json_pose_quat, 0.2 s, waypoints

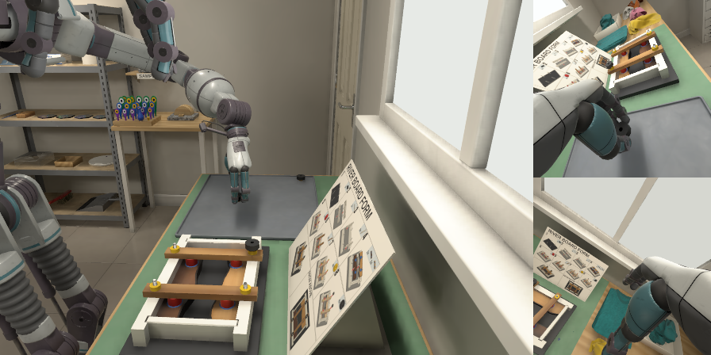R 498 -461 532, 0 0 -100, 100 0 0, 119, tips 21 -14 152, 30 130 154, 6 130 155. L 555 163 103, -1 1 -100, -33 94 1, 23, tips 21 -37 153, 35 -79 155, 8 -80 154. Base. Camera 699 -873 561, -5 93 -36, 100 5 -1
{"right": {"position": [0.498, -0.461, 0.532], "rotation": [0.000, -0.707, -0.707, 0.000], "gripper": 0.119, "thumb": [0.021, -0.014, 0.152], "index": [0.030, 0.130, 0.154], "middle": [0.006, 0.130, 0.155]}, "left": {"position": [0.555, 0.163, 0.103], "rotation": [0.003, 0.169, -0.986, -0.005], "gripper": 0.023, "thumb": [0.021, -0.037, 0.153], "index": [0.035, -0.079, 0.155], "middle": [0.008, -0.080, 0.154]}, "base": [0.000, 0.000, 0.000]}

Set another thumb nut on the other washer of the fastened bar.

{"left": {"position": [0.533, 0.109, 0.111], "rotation": [-0.001, 0.220, -0.975, 0.000], "gripper": 0.008, "thumb": [0.023, -0.053, 0.148], "index": [0.032, -0.069, 0.153], "middle": [0.008, -0.074, 0.152]}}
